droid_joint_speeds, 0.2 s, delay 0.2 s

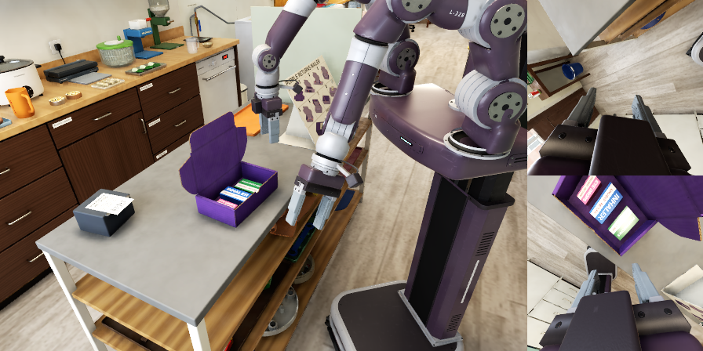R joints -3 19 33 90 0 39 -7, 451 -166 213, -1 0 -100, 18 -98 0, 60. L joints -13 15 46 104 -108 21 37, 445 182 155, 41 26 -87, -89 -11 -45, 66. Torso joints 842. Base. Camera 639 775 673, -15 -83 -53, -98 20 -5

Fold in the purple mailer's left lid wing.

[0.00, -0.01, 0.00, 0.01, 0.00, 0.00, 0.00, 0.36, 0.00, -0.01, 0.01, 0.00, -0.01, 0.00, 0.01, 0.30, 0.000, 0.141, 0.176, -0.61]
